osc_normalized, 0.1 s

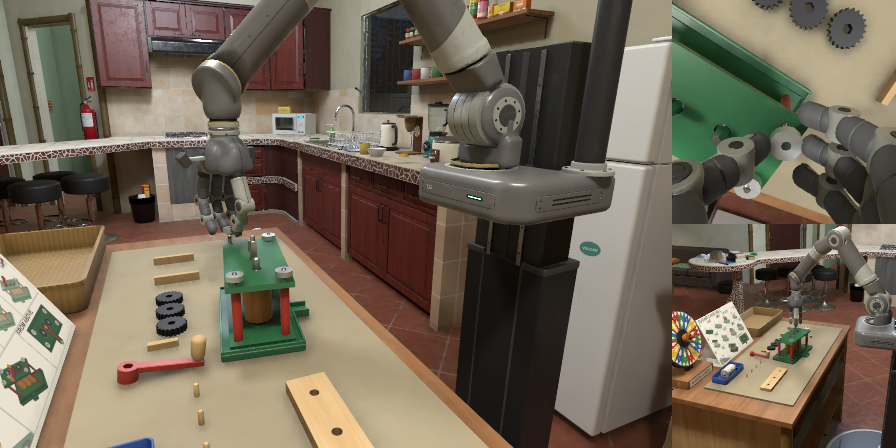R 546 -198 183, 0 0 -100, 29 -96 0, 25, tips 0 -23 175, 30 20 177, 0 25 178, -30 20 177. Base. Camera 754 646 412, -46 -85 -26, -88 47 0

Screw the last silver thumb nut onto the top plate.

[0.002, 0.001, -0.023, 0.000, 0.000, 0.000, 0.88, 0.000, 0.000, 0.000, 0.000, 0.000, 0.000, 0.000, 0.000, 0.000, 0.000, 0.000, 0.000, 0.000, 0.000, 0.000]
